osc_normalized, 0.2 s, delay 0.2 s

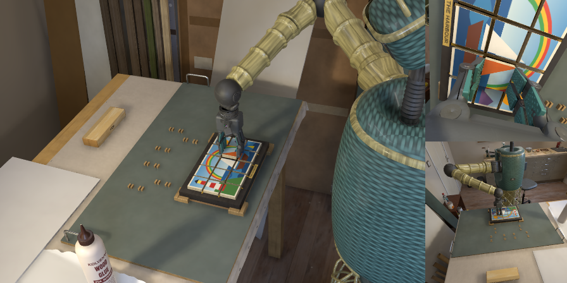R 584 -217 997, 0 0 -100, 100 1 0, 51. Base. Camera 86 961 2073, 34 -70 -63, -92 -38 -8

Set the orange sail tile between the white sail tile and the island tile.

[-0.002, 0.002, -0.012, 0.002, -0.009, 0.000, 0.19, 0.000, 0.000, 0.000]
